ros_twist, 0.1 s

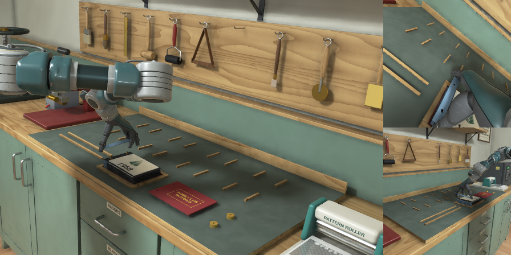R 473 -240 85, -5 11 -99, 92 -39 -9, 96, tips 14 -13 122, 24 127 113, 4 110 124, -15 127 112, -27 76 109. Base. Camera -762 -842 612, 92 24 -31, 28 -96 6

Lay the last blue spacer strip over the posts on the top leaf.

twist: {linear: {x: 0.091, y: 0.169, z: 0.001}, angular: {x: -0.17, y: -0.10, z: -0.04}}
gripper: {position: 0.096}
thumb: {thumb_x: 0.000, thumb_y: 0.000, thumb_z: 0.000}
index: {index_x: 0.000, index_y: 0.000, index_z: 0.000}
middle: {middle_x: 0.000, middle_y: 0.000, middle_z: 0.000}
ring: {ring_x: 0.000, ring_y: 0.000, ring_z: 0.000}
little: {little_x: 0.000, little_y: 0.000, little_z: 0.000}
cmd_vel: {linear: {x: 0.000, y: 0.000}, angular: {z: 0.00}}
